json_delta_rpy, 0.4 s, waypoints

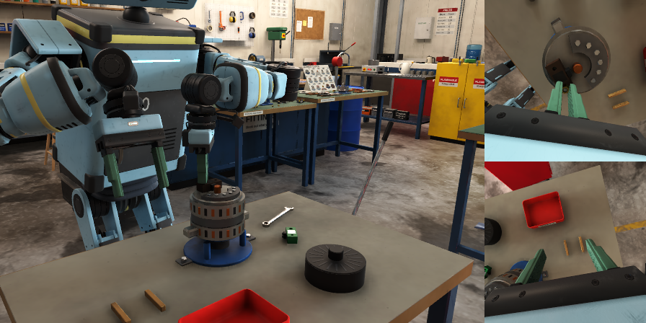R 478 -291 249, 40 -7 -92, -16 -99 1, 74. L 367 -48 185, 0 0 -100, 66 -75 0, 12. Base. Camera 1068 -671 485, -65 71 -27, 73 68 1

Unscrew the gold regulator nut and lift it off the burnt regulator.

{"right": {"position": {"x": -0.1, "y": 0.3, "z": 0.4}}, "left": {"position": {"x": -0.1, "y": 0.1, "z": 0.6}, "rotation": {"roll": 0.0, "pitch": 0.0, "yaw": 25.8}, "grip": 0.25}, "base": {"forward": -0.1, "left": 0.1, "turn_left": 0.0}}
